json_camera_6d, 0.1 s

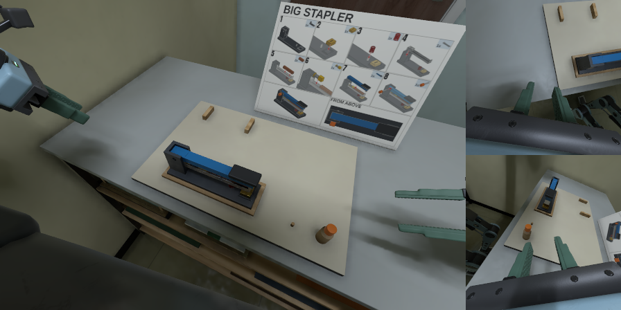R 273 89 317, -80 7 59, 6 -98 20, 40. L -309 -85 399, 33 32 89, 68 57 -46, 33. Base. Head 16 51. Camera 1232, 0 -62 -78
{"right": {"position": [0.273, 0.089, 0.317], "rotation": [-0.595, -0.198, -0.779, 0.060, -0.977, 0.202], "gripper": 0.040}, "left": {"position": [-0.309, -0.085, 0.399], "rotation": [0.653, -0.757, 0.027, 0.681, 0.572, -0.458], "gripper": 0.033}, "base": [0.000, 0.000, 0.000], "head": [0.275, 0.896]}

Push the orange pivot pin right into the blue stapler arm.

{"right": {"position": [0.249, 0.108, 0.322], "rotation": [-0.539, -0.460, -0.706, 0.178, -0.881, 0.439], "gripper": 0.040}, "left": {"position": [-0.309, -0.085, 0.398], "rotation": [0.653, -0.757, 0.027, 0.681, 0.572, -0.458], "gripper": 0.034}, "base": [0.000, 0.000, 0.000], "head": [0.275, 0.896]}
